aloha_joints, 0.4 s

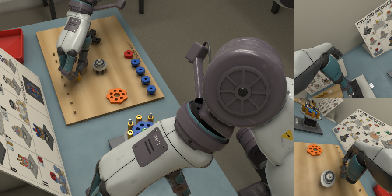R joints 145 71 -120 116 93 -30 -4, 710 -264 832, 12 12 -99, 69 70 17, 0, tips 24 44 133, 27 71 135, 9 56 79. L joints 111 56 -48 115 65 -97 47, 734 276 1047, 0 0 -100, -100 0 0, 119, tips 22 14 152, 30 -130 154, 6 -130 154. Torso joints 284. Camera 824 529 1538, -27 -65 -72, -93 37 1
[1.946, 0.985, -0.837, 2.005, 1.133, -1.693, 0.815, 1.00, 0.022, 0.014, 0.152, 0.030, -0.130, 0.154, 0.006, -0.130, 0.154, 2.526, 1.237, -2.093, 2.017, 1.630, -0.521, -0.073, 0.00, 0.024, 0.044, 0.133, 0.027, 0.071, 0.135, 0.009, 0.056, 0.079, 0.284]

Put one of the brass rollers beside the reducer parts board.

[1.946, 0.984, -0.837, 2.004, 1.133, -1.693, 0.815, 1.00, 0.022, 0.014, 0.152, 0.030, -0.130, 0.154, 0.006, -0.130, 0.154, 2.512, 1.234, -2.095, 2.017, 1.611, -0.508, -0.060, 0.00, 0.024, 0.043, 0.133, 0.027, 0.071, 0.135, 0.009, 0.055, 0.079, 0.284]
